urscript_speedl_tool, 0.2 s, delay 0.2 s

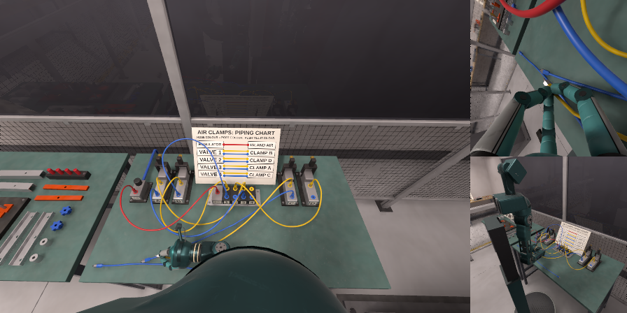R -274 803 156, -78 62 3, 62 79 -1, 0, tips 0 -2 153, 11 6 152, -9 5 155. Base. Head 13 51. Camera 868, 0 78 63, 100 0 0

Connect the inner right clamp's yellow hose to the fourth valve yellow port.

speedl(in_tool([0.080, -0.098, -0.159, -0.53, 0.12, -0.82]), a=5)
rq_move(227)
set_thumb([0.000, 0.008, -0.008])
set_index([-0.011, -0.005, -0.010])
set_middle([0.010, -0.008, -0.013])
set_base([0.000, 0.000, 0.00])
set_head([0.00, 0.00])
